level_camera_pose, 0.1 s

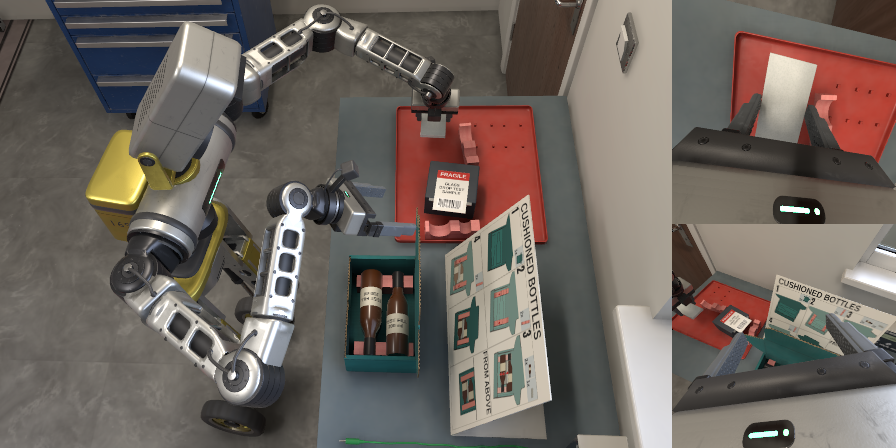R 26 1043 659, 82 52 22, 41 -29 -86, 110. L 149 1339 1120, 4 95 31, 99 0 -11, 61. Base. Camera 1438, -6 85 52, 100 7 0
R507761415582552522541471414110 L537835530504595531599500489061 B500500500

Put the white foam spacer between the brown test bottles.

R505763417581553524549459423110 L532830522501598520600500496061
